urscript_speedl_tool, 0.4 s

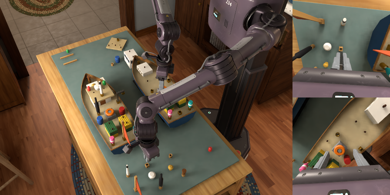R 67 986 969, 0 100 0, 22 0 98, 72. L -8 1059 614, 0 100 1, -49 0 87, 7. Base. Camera 1135, -1 75 66, 100 1 0

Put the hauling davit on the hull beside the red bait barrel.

speedl(in_tool([0.065, 0.076, -0.011, 0.00, 0.00, -0.66]), a=5) # right
rq_move(89) # right
speedl(in_tool([-0.074, 0.076, -0.086, 0.00, 0.00, 0.00]), a=5) # left
rq_move(255) # left
set_base([0.000, 0.000, 0.000])
